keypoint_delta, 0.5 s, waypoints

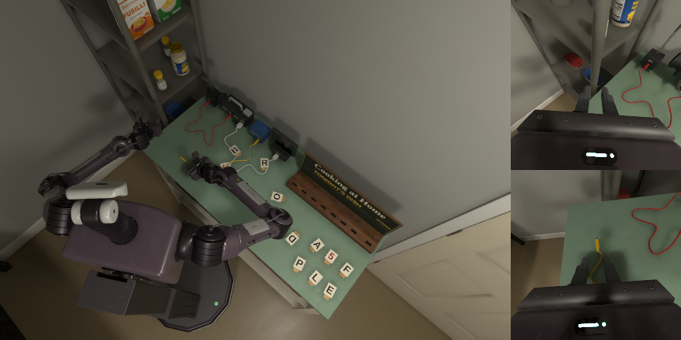R -272 1322 623, -57 64 51, 67 1 74, 28. L -443 1230 797, 2 59 81, 100 0 -2, 21. Base. Camera 1389, 2 91 41, 100 -2 0

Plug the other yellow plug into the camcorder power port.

R452547552496497498495497499 L499500500 B500500500
